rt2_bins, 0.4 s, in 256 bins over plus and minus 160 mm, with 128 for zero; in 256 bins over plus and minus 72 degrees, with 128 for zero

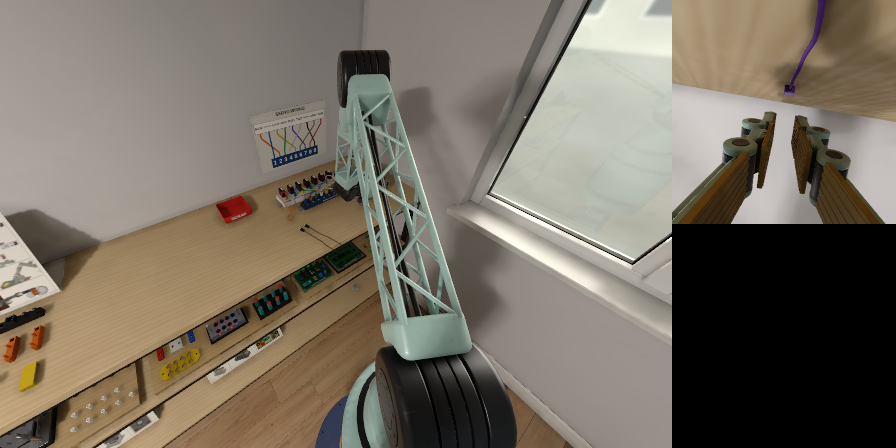R 764 -692 58, 19 -92 -34, 98 20 0, 20. Base. Camera 47 160 752, 59 -44 -68, -60 -80 0

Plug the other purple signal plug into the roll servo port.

0 129 123 124 128 128 127 226 128 128 128
